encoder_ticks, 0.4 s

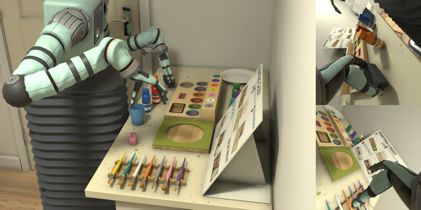R joints -26 65 36 141 94 -85 42, 307 -383 212, 0 0 -100, 98 19 0, 81, tips 13 -10 103, 18 89 104, 3 90 105. L joints -4 28 -4 127 79 -93 -30, 347 215 45, 26 8 -96, -27 96 0, 64, tips 13 -1 105, 17 -78 106, 3 -78 105. Torso joints 268. Base. Camera 426 -1572 780, -7 90 -44, 100 6 -3
1750,2787,2459,3649,3117,1081,2526,81,13,-10,103,18,89,104,3,90,105,2006,2364,2001,3491,2942,986,1707,64,13,-1,105,17,-78,106,3,-78,105,268,0,0,2048

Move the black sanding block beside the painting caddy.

1750,2787,2460,3649,3118,1081,2526,81,13,-10,103,18,89,104,3,90,105,1994,2347,1995,3462,2917,1015,1662,50,13,-26,103,17,-61,106,3,-69,105,268,0,0,2048
